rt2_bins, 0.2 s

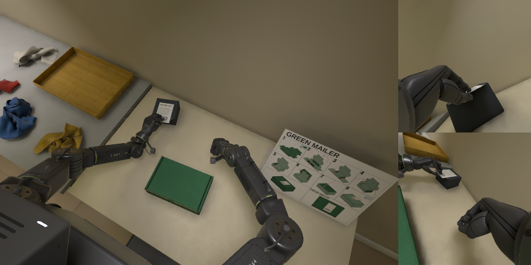R 566 -61 140, -16 20 -97, 79 61 0, 0, tips 12 35 103, 18 42 105, 3 41 105, -10 42 102, -23 44 92. L 617 250 78, 83 -13 -54, -55 -15 -82, 4, tips 13 -31 106, 18 -45 106, 3 -50 105, -10 -50 102, -24 -45 92. Base. Camera 208 -181 1036, 41 22 -89, 48 -88 1

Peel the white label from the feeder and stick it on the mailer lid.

0 128 128 128 128 128 128 255 128 128 128 128 128 128 128 128 128 128 128 128 128 128 128 128 128 128 128 128 128 255 129 118 124 127 132 125 128 131 127 128 128 128 128 128 128 128 128 128
